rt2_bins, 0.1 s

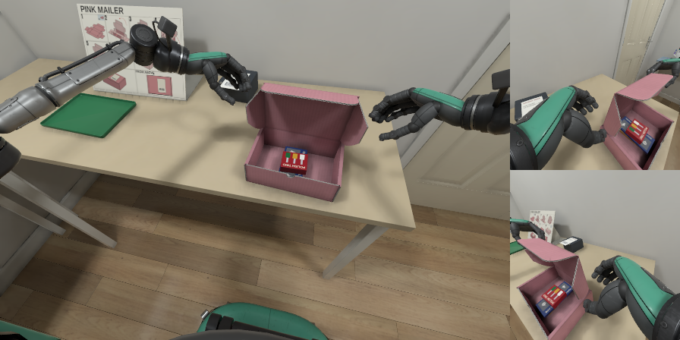R 554 -172 958, -7 67 -74, 96 24 14, 45, tips 15 17 124, 21 77 125, 4 76 125, -13 77 122, -27 79 109. L 600 165 974, -20 -65 -74, -89 44 -15, 45, tips 15 -17 124, 21 -77 125, 4 -77 126, -13 -78 122, -28 -79 110. Base. Head 12 45. Camera 135 17 1284, 59 15 -79, 20 -98 -3

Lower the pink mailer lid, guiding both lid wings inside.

0 136 135 130 129 131 128 135 128 128 128 128 128 128 128 128 128 128 128 128 128 128 128 131 120 127 128 131 129 135 128 128 128 128 128 128 128 128 128 128 128 128 128 128 128 128 128 128 128 128
